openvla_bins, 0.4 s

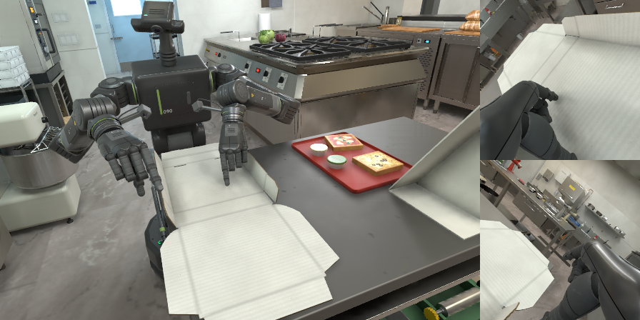R -180 56 591, 36 93 5, 55 -17 -82, 72, tips 15 -12 123, 15 106 124, 6 44 75, -10 40 66, -21 39 60. L -31 33 853, 5 89 45, 5 -45 89, 74, tips 15 15 122, 16 -104 124, 6 -43 74, -10 -40 66, -21 -39 60. Base. Camera 1279, -6 -89 -46

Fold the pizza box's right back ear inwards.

129 130 120 128 132 126 191 128 128 128 128 128 128 128 128 128 128 128 128 128 128 128 130 132 120 128 127 128 157 127 126 128 127 127 127 128 128 128 128 128 128 128 128 128 128 128 128
